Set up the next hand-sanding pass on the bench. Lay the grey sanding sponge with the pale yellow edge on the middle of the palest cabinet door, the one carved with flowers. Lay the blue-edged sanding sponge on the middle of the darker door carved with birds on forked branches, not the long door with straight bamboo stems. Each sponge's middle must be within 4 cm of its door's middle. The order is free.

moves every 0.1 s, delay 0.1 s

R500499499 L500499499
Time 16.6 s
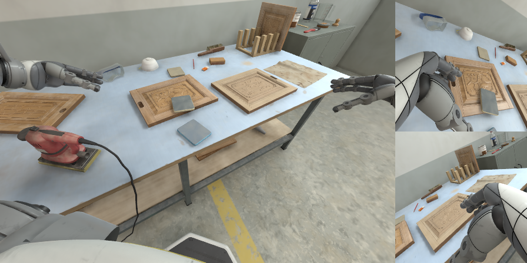C547 R603565351427553543546491588104t509490633i525612635m507613635r489613631e637600243 L422558357583549527544471415104t509510633i525388635m506387635r489387631e350583271

Rt500498500i500503499m500501500
Rt499491496i500512494m500507496r500503498
Rt498481490i500521487m500512492r500512493
Rt498476485i500524481m500520485r500522486
Rt498481487i500519482m500519485r500522484
Rt499489491r500518484
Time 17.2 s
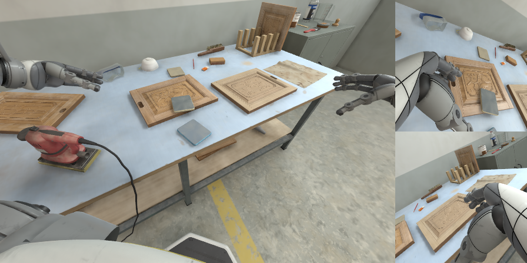C547 R603565351427553543546491588104t507472624i525632624m507625627r489625624e637600243 L422558357583549527544471415104t509510633i525388635m506387635r489387631e350583271

Rm500510491
Ri500501498
Ri500498501m500502499r500499501
R490502503500502499500t500503502i500495505m500494506r500495505
R475506509498504498500t501507504i500492508m500490509r500491508
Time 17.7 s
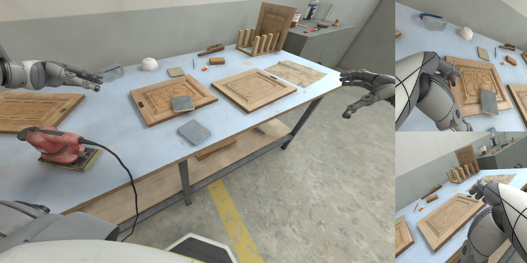C547 R603565351427553543546491588104t506461615i525642612m507642613r488643609e637600243 L422558357583549527544471415104t509510633i525388635m506387635r489387631e350583271

R461509515497506497500t501508508i500490509m500488510r500490509
R453510518496507497500t501511509i500489509m500489509r500489509e492498529
R449509520496508496500t501512507i500489508m500489508r500489508e488498538
R448508520497508496500t501511505i500495504m500495504r500495504e484497543
R448508520497508496500i500495504m500496503r500496503e480496546
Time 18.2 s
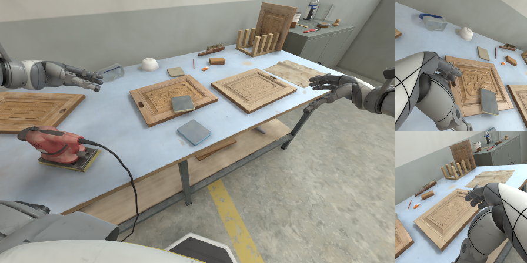C547 R584570359434559547555494583104t507474625i525627626m507626627r489627622e634599255 L422558357583549527544471415104t509510633i525388635m506387635r489387631e350583271

R449508520496508496500t499502502i500499500m500499500r500497502e475496549
R449508520496509496500t498506502i500491503m500494501r500497502e471494551
R448507520496508496500t499492496i500498501m500499500e466493551
R449507520496508496500t500496497e462492550
R448507521496508496500t500498498e460488548
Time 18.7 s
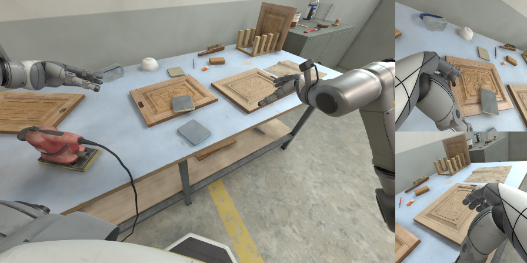C547 R558575371446566552566495575104t508482629i525619630m507619630r489622626e621597279 L422558357583549527544471415104t509510633i525388635m506387635r489387631e350583270

R448508520496508496500t500503500e466474546
R448507520496508496500t499510503i500495502m500497501e471460544
R449508520496508496500t499521506i499487504m500493502e471453542
R450508520496508496500t500503501i500499500m500500501e464451540
R450509520496508496500t499493497i500506498m500504499e457451537
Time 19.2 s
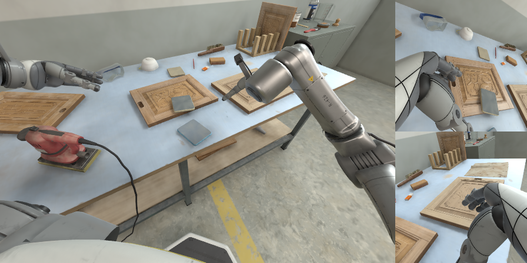C547 R531580382458573554576496565104t509488630i525615631m507618631r489622626e603582303 L422558357583549527544471415104t509510633i525388635m506387635r489387631e350583270

R449510520496508496500e451453533
R449511520496508496500t499494498e444453529
R450512519496508496500e439458523
R451513519496508496500e434463517
R451516519496508497500e427466511 Le500500500
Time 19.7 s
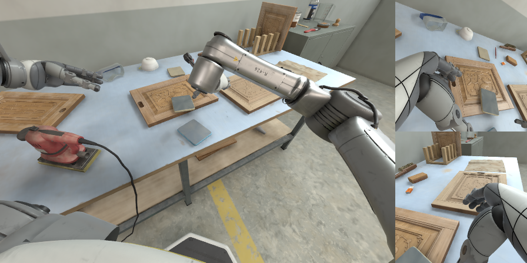C547 R505587394472579554585494553104t508481628i525621630m507622630r489622626e577558319 L422558357583549527544471415104t509510633i525388635m506387635r489387631e350583270

R452520519496507497500e424473505
R454524518497506498500e423482498 Le499500500
R462525514498503499500e434491494
R472526510499501500500e448499492
R485518505e468501494
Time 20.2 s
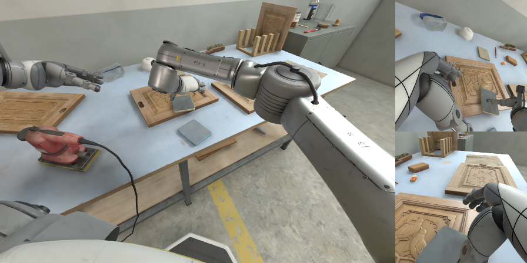C547 R483598404483583553590491543104t508481628i525621630m507622630r489622626e541546321 L422558357583549527544471415104t509510633i525388635m506387635r489387631e351582270

R494509501
R499501499
hold
hold
hold
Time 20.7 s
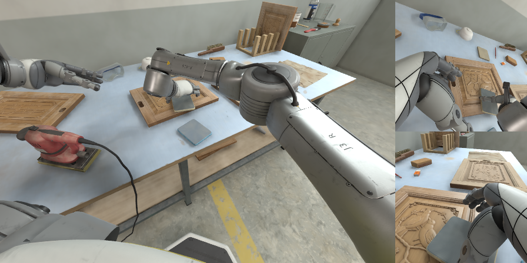C547 R478603406483584552590492543104t508481628i525621630m507622630r489622626e533545320 L422557357583549527544471415104t509510633i525388635m506387635r489387631e350582270

hold
R501498497
hold
hold
hold
R501507499t500502501i500498501m500498501r500498501
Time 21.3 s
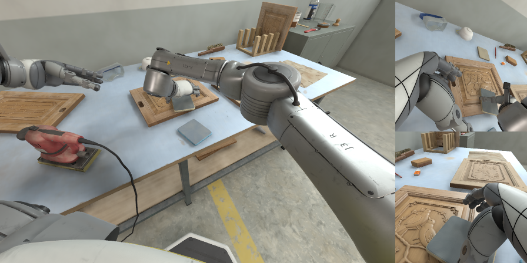C547 R478603406483584552590492543104t508481628i525621630m507622630r489622626e533545320 L422557357583549527544471415104t509510633i525388635m506387635r489387631e350582270

R501515499t501505503i500495503m500495503r500495503
R501517499t501509505i500492505m500492505r500492505
R501512499t501510505i500490505m500490504r500490504
R501506498t501510503i500488503m500489502r500489502
R501501498t501509501i500488501m500489501r499488501
